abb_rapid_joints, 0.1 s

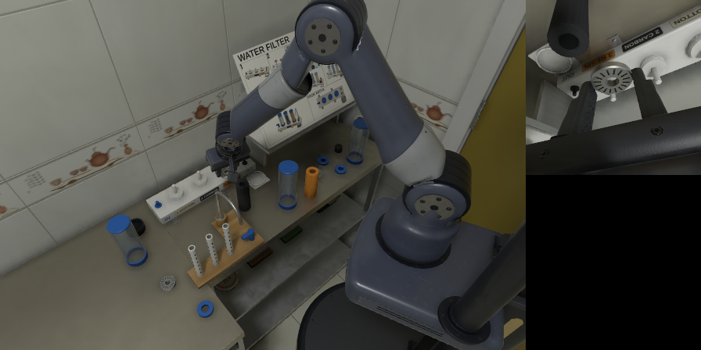R joints -3 46 90 -30 29 63, 582 -23 931, 32 -22 -92, 57 82 0, 41. Torso joints 571. Base. Camera 141 544 1614, 35 -62 -71, -89 -46 -3
MoveAbsJ [-3.4,45.9,90.5,-30.3,28.7,63.3], vmax, fine, tool0;
g_MoveTo 40.6;
Set_torso [570.8];
Set_base [0.0,0.0,0.0];

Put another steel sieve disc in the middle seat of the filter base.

MoveAbsJ [-1.9,51.7,79.9,-24.3,30.3,51.3], vmax, fine, tool0;
g_MoveTo 30.1;
